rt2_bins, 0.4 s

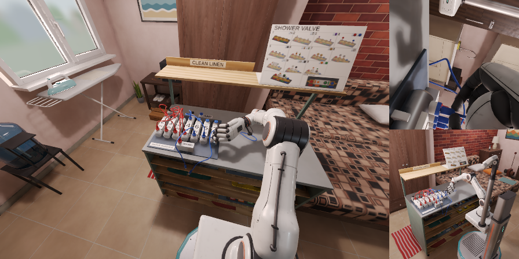R 601 201 966, 10 93 -36, -98 15 12, 0, tips 22 53 154, 26 78 155, 10 64 92, -14 59 82, -31 59 74. Base. Head 14 43. Camera 21 175 1542, 71 17 -69, 23 -97 0

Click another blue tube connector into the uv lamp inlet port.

0 127 128 121 128 128 128 254 129 133 125 129 124 125 128 128 127 128 129 127 128 128 127 128 128 128 128 128
